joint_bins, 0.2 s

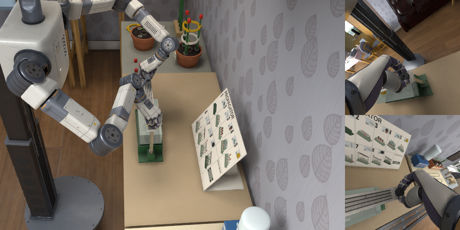R joints 51 15 -82 101 17 -106 107, 491 -18 1036, 1 1 -100, 86 -52 0, 18, tips 9 29 124, 24 62 126, 7 63 125, -10 43 56, -22 42 51. L joints 75 48 -102 81 113 -89 -133, 447 294 1034, 0 -1 -100, 95 32 -1, 20, tips 19 -29 124, 23 -64 125, 5 -62 125, -10 -42 56, -22 -41 51. Torso joints 930. Camera 522 -1214 2295, 3 71 -71, 100 2 7

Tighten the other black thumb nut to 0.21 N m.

133 114 128 107 145 106 170 7 128 128 128 128 128 128 128 128 128 128 128 128 128 128 128 131 119 123 131 110 114 97 14 127 128 128 128 128 128 128 128 128 128 128 128 128 127 128 128
